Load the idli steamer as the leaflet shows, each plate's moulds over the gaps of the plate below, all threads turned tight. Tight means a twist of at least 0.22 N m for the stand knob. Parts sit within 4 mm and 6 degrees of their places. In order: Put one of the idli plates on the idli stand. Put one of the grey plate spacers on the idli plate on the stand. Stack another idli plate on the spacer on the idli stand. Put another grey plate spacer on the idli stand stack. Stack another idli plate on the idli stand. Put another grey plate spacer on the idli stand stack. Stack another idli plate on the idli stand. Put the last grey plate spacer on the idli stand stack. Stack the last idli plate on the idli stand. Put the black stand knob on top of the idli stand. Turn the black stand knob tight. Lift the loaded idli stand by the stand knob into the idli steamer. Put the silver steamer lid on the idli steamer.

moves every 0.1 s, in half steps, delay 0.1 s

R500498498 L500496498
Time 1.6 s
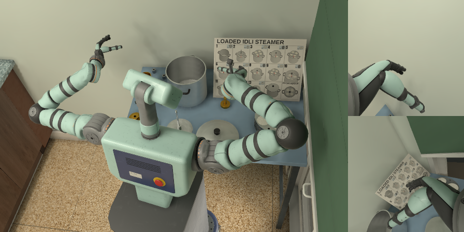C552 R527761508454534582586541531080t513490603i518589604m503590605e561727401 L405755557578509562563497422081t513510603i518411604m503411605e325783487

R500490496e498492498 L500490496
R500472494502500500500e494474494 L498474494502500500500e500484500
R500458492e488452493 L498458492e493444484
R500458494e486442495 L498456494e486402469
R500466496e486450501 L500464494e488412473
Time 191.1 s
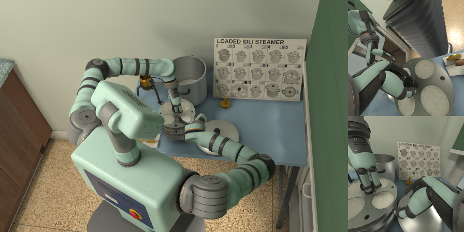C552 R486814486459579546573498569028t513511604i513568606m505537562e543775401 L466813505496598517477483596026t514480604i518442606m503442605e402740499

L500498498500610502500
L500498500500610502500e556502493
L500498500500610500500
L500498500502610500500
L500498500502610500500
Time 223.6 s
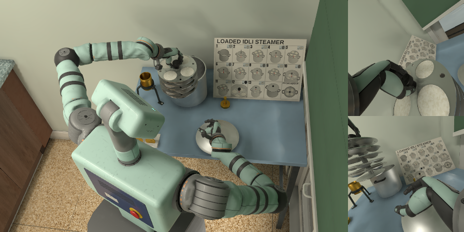C552 R496818481431547556563500578021t512516604i513563606m505537563e549785376 L473769533513599510424516437018t513475604i518442605m504446605e378720495

L516486573502470500500e553504515
L516488573502470500500e557510515
L517486575504470500500e561508512
L514488573504470500500e563508508
L512486561504476500500e556508507
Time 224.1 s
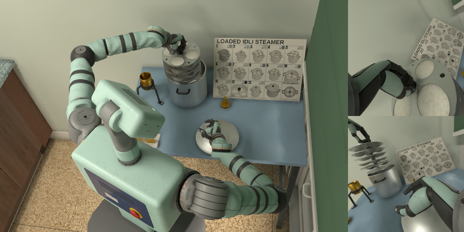C552 R496817481431547556563500578021t512516604i513563606m505537563e549785376 L478769555510599513445516418018t513475604i518442605m504446605e393722499

L511486543502482500500e548502503
L505486522502488500500
hold
hold
hold
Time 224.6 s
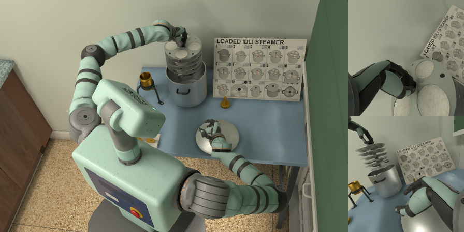C552 R496817481431547556563500578021t512516604i513563606m505537563e549785376 L479769562508599514452516414018t513475604i518442605m504446605e398723499

Lt503480493
hold
hold
hold
L502486492
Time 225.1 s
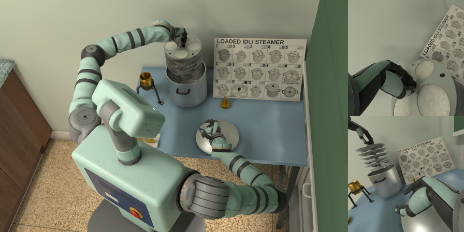C552 R496817481431547556563500578021t512516604i513563606m505537563e549785376 L479769562508599514452517414019t513475604i518442605m504446605e399723499

hold
hold
hold
L498494492
L496504492
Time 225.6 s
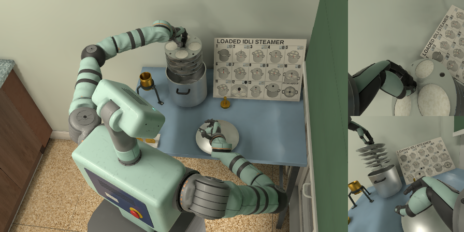C552 R496817481431547556563500578021t512516604i513563606m505537563e549785376 L479770562508599515452517414019t513475604i518442605m504446605e399723499

L498516494
L498526494500498500500
L498536492
L500540492
L500544492
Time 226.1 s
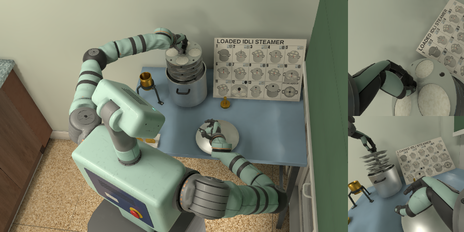C552 R496817481431547556563500578021t512516604i513563606m505537563e549785376 L479782562508599514453516413019t513475604i518442605m504446605e399729499

L500546492
L500544494502500500500
L500544494
L500544492
L500544492
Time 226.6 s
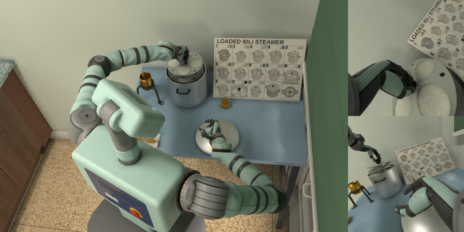C552 R496817481431547556563500578021t512516604i513563606m505537563e549785376 L479799562508599515453517413019t513475604i518442605m504446605e402739499

L500544492
L500542492e520530497
L500534494e522524497
L500524494e518520497
L500506494e512512497
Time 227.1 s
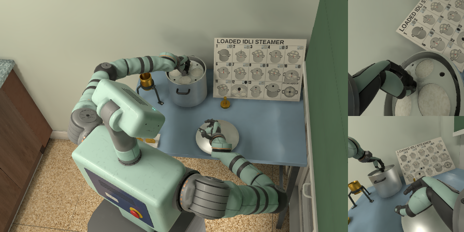C552 R496817481431547556563500578021t512516604i513563606m505537563e549785376 L479813562508599515453517413019t513475604i518442605m504446605e405747497

L498494492e508504502
Le504498502
hold
hold
hold
